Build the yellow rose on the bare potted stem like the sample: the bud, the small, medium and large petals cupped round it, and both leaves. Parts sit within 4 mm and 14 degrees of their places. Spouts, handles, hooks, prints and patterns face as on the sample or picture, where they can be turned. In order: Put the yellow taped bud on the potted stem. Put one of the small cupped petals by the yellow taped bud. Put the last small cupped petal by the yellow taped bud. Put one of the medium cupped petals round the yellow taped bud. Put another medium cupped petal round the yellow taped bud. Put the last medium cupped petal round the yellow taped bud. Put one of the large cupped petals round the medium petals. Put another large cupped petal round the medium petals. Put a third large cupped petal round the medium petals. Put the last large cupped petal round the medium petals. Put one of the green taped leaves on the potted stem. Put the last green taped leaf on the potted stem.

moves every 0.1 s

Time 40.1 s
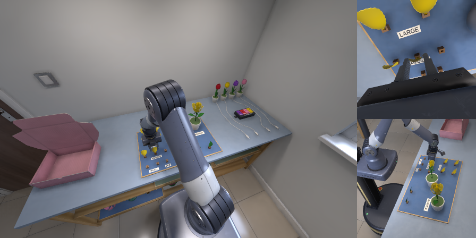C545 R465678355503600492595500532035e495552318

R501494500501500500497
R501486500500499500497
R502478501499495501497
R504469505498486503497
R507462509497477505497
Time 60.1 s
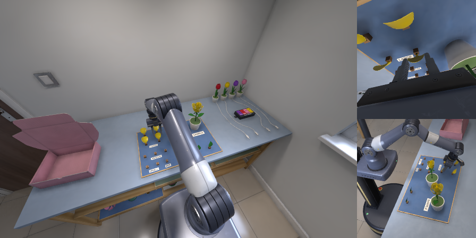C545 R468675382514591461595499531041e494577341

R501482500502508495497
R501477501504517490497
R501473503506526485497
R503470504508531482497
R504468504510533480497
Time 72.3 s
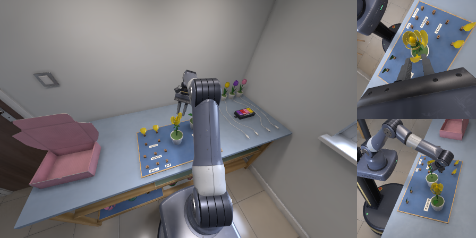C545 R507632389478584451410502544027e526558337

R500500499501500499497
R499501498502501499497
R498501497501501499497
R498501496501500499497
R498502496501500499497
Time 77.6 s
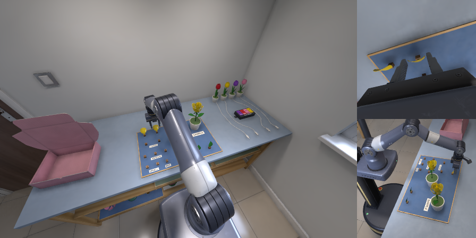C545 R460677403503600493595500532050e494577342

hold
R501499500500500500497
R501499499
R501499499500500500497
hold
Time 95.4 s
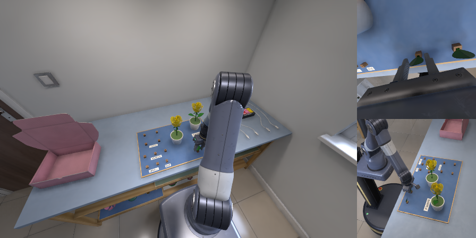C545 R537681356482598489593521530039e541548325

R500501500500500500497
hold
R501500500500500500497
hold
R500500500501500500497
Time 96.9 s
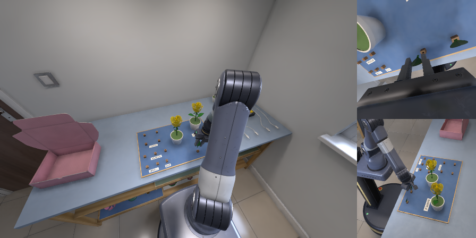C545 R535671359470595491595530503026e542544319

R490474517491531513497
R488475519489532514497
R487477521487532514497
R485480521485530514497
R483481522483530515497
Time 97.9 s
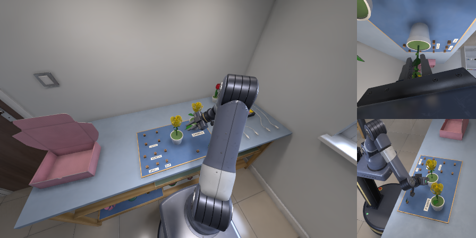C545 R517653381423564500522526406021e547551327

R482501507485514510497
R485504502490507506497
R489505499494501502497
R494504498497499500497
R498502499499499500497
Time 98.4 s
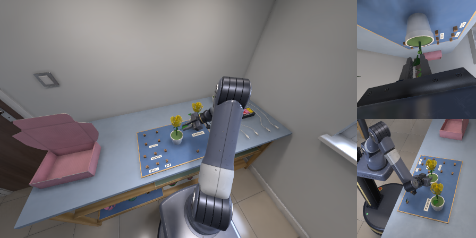C545 R511656382419558497513513402019e546555332

R499500499500499500497
R499500499500500500497
R500500499500500500497
R500499499500500500497
R500499499500500500497
R500500499500499498497
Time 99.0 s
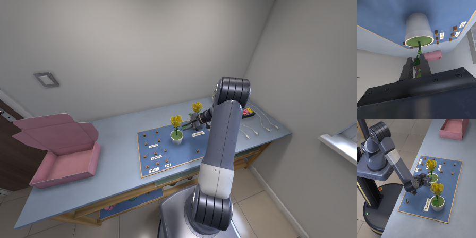C545 R511656382419558496513513402018e546555332

R500501499499497497497
R498502499499497498497
R497503498498497498497
R497502498498497498497
R497502498499497499497
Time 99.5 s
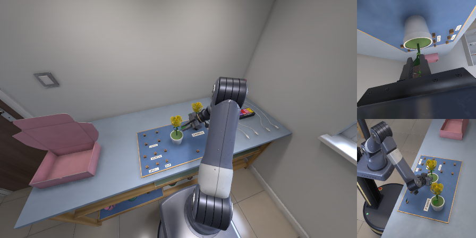C545 R510657381422562490519509402018e544556333

R496503498498498500497
R495503498498498500497
R495503498498497499497
R495503498498497499497
R496503498499498500497
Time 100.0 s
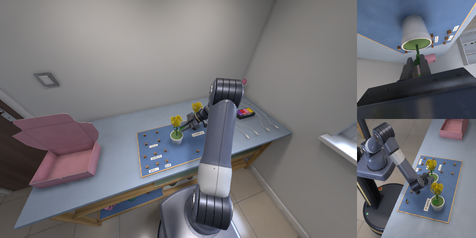C545 R507659381423562484524506403018e543558336

R497502498500499500497
R498501499500500500497
R499501499500500500497
R499500499500500500497
hold
R499500499500500500520
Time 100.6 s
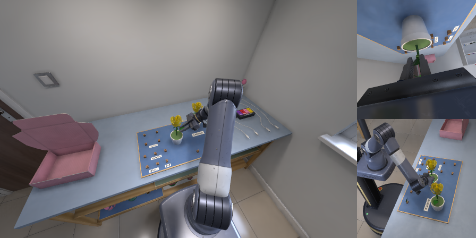C545 R507659381423562484524506403018e542558336

R500500499
R500499499
hold
hold
hold
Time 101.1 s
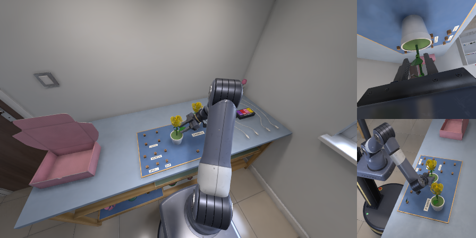C545 R507659381423562484524505403038e542558336

hold
hold
R502499500501501500500
R504497500501502500500
R508493501502503501500
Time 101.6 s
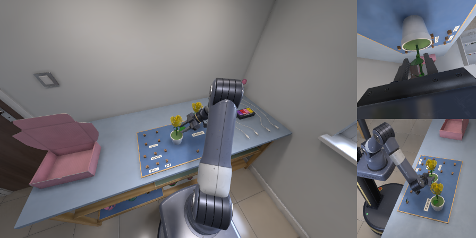C545 R508659381423562486523506403038e543557335

R512490502504505501500
R520488500506504500500
R526486497508500499500
R533488492513492495500
R539493487518484490500
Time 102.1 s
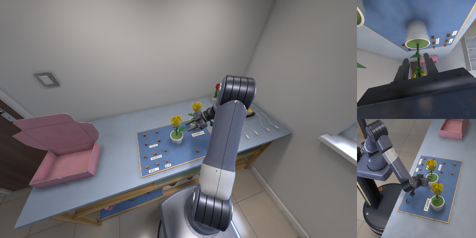C545 R519653380424565495523520405038e548552328

R541498485522479486500
R540503485523475484500
R536508485522473483500
R534511486520471483500
R531514486517470483500
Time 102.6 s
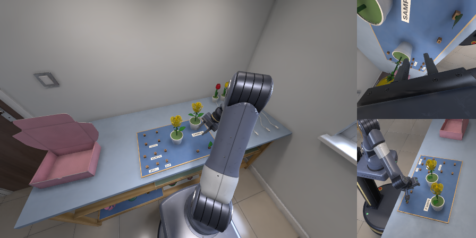C545 R540655372448585495570540441038e549545319

R529516487516469482500
R527518488513468481500
R525520488511466481500
R522523489508467481500
R518525490506470482500
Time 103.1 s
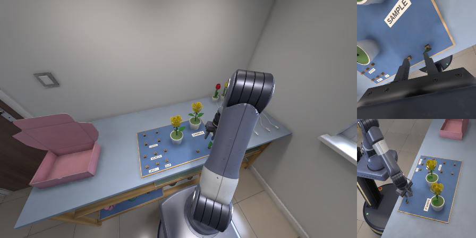C545 R555666366482598495598518502038e547543317

R513526493504474485500
R509525495502480488500
R505522496500489493500
R501518497
R500511499
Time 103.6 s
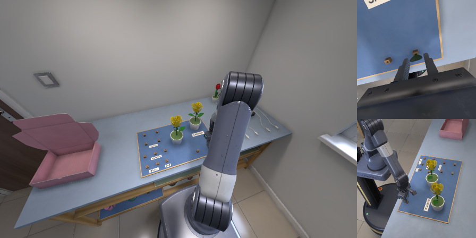C545 R559678363501600496595500533038e546547323

R499505499
hold
R500500499
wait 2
R500500500500500500497
R500501500
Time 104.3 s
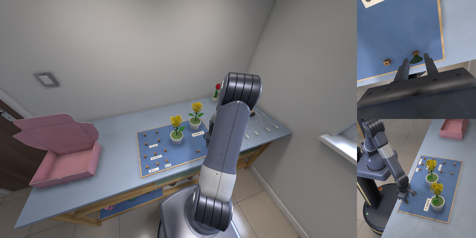C545 R559680363501600496595500532036e546548324

R500501500500500500497
R500500500500500500497
R500500500500500500497
R500500500500500500497
hold
R500499500500500500497
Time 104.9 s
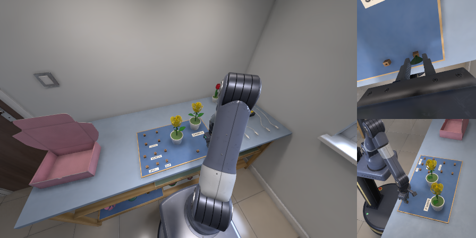C545 R559680363501600496595501532030e546548324

R500498500
R499494500501500500497
R498485500501499499497
R496476499501497498497
R487469496501491495497
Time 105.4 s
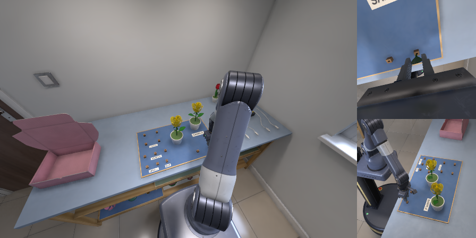C545 R558674363502600497594499534027e544545320

R475466492502483491497
R463467489502478487497
R456469488502475484497
R452472489501475483497
R452476490499476484497
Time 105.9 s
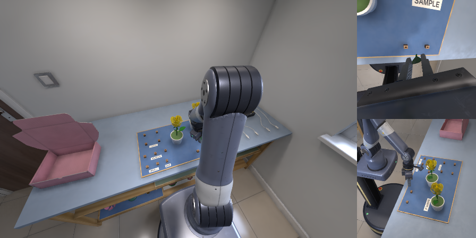C545 R538657358527596506570476568024e527535302

R451478492497476483497
R449479495495476482497
R448481499493476481497
R449484503492476481497
R450487508490476481497
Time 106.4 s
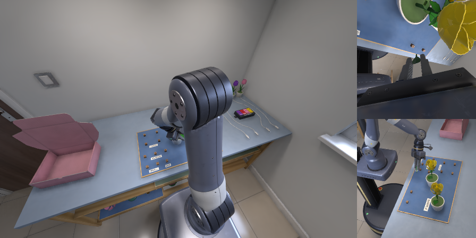C545 R511646357554583516521468592021e512536299

R451490513488477480497
R458496520487479479497
R465501526486479480497
R477507528487483484497
R490511527490487487497
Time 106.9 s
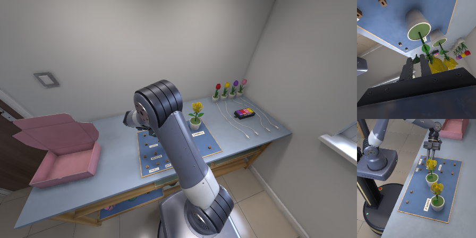C545 R489644368573564524475493597020e491549311

R501512521493492492497
R509510512497496497497
R509506505500499499497
R505503501500500500497
R502501500500500501497
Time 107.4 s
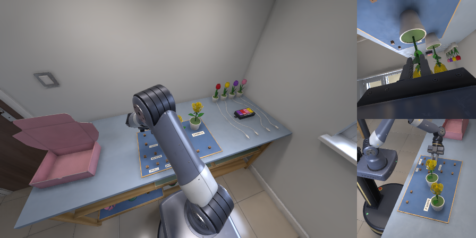C545 R491649375576559525468501595019e488554316

R502500500500500501497
R502500499500500500497
R501500499500500500497
R501499499500500500497
R501499499500500500497
R502499499500500500497
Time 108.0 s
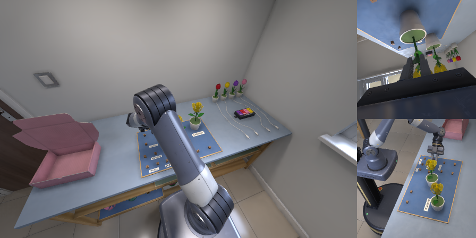C545 R491649375576560525468502595018e488554316

R502499499501500500497
R501499499501500500497
R501499499500500500497
R501499500500500500497
R501500500500500500497
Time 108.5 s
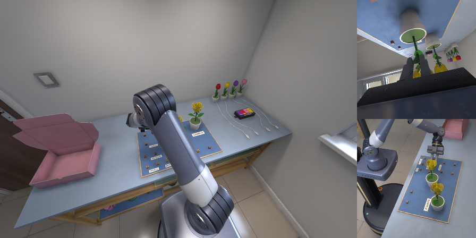C545 R491649375576559526468501595018e488554316

R501500500499500501497
R502500500499499501497
R503501501499499501497
R503502501499500501497
R504502501499500501497
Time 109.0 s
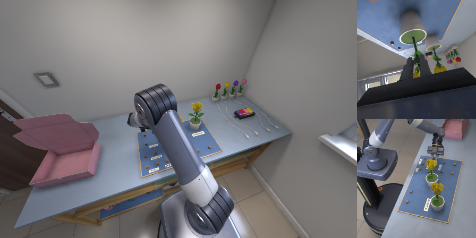C545 R492650375575561525467502594018e489554317

R505502501499500501497
R505502501500500500497
R505503501500500500497
R506503501500500500497
R506503501500500500497
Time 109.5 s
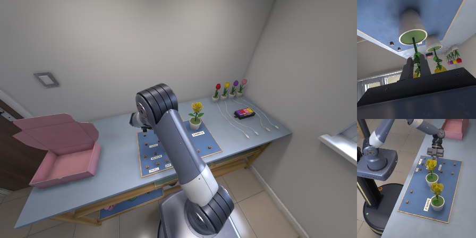C545 R494652376575561525467503594018e489554318

R505503501500500500497
R505503501500500500497
hold
hold
R502500500500500500520
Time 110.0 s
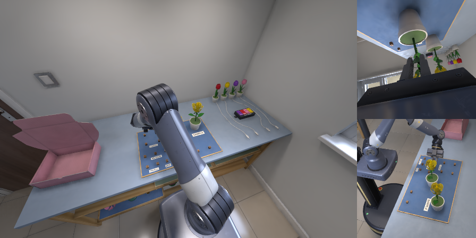C545 R495652376575561525467503594018e489555318

hold
R501500499
hold
hold
R501499500
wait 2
R500498499
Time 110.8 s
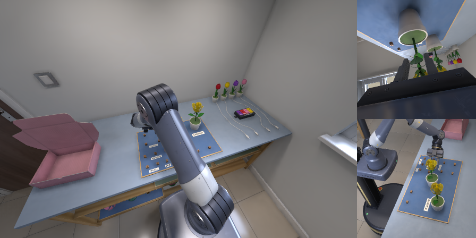C545 R495653376575561525467503594038e489555318

R498497498
R493493497
R488488494
R484480489
R482472485
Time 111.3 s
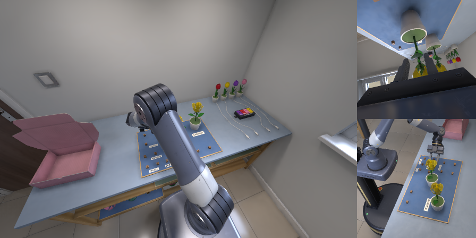C545 R490647374575561525467503594038e489553315

R484466483
R488466483
R492472486
R495480490
R497489494
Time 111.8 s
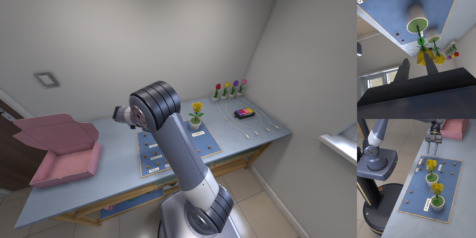C545 R483632366575561525467503594038e491547306

R499495497
R501498499
hold
hold
hold
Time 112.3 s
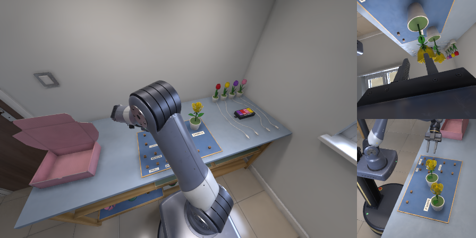C545 R482630366575561525467503594038e491546305

hold
hold
R501500500
hold
hold
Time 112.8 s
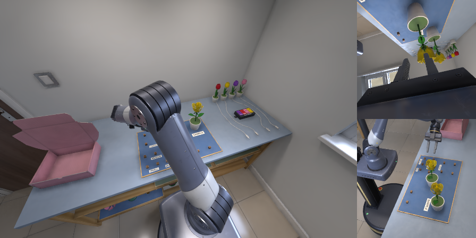C545 R482631366575561525467503594038e491546306

hold
hold
hold
hold
hold
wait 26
done
